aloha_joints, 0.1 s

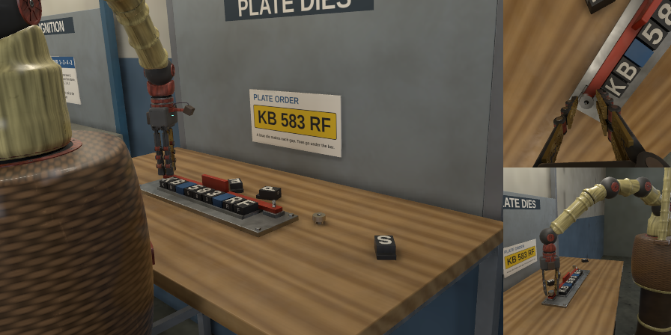R joints -63 60 24 47 0 50 -83, 377 686 60, -1 0 -100, -56 -83 1, 39. Torso joints 415. Base. Camera 102 -738 440, 34 90 -27, 93 -37 -6
[-1.100, 1.051, 0.411, 0.817, 0.007, 0.864, -1.450, 0.30, 0.415, 0.000, 0.000, 0.000]

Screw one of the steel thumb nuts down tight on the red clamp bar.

[-1.103, 1.046, 0.413, 0.823, -0.001, 0.855, -1.984, 0.30, 0.415, 0.000, 0.000, 0.000]
